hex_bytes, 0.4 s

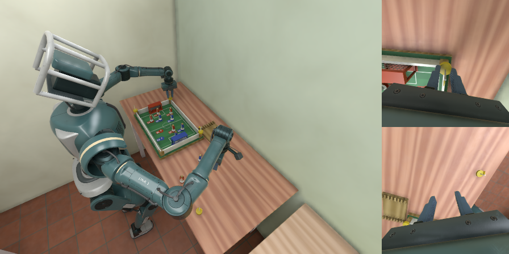R 134 717 460, 0 100 0, -41 0 -91, 46. L -154 831 1151, 0 100 0, 91 0 42, 25. Base. Camera 925, 1 72 70, 100 -1 0

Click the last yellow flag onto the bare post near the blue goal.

7D6AE67FE800800800CA680C791519800800800C65800800800
